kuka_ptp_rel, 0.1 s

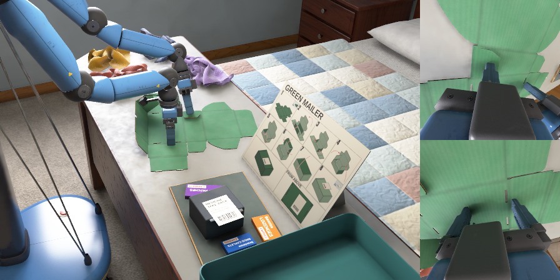R joints -19 18 66 0 -83 30, 510 -65 15, 0 0 -100, -19 -98 0, 94. L joints -7 34 36 27 -64 -12, 616 53 24, 9 -43 -90, -17 -90 41, 0. Torso joints 690. Base. Camera 190 -1535 1022, 25 78 -57, 95 -30 1

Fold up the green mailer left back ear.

R: GRIP(94.0)
L: PTP_REL {A1 0.00, A2 -0.02, A3 0.05, A4 0.00, A5 -0.02, A6 0.01}
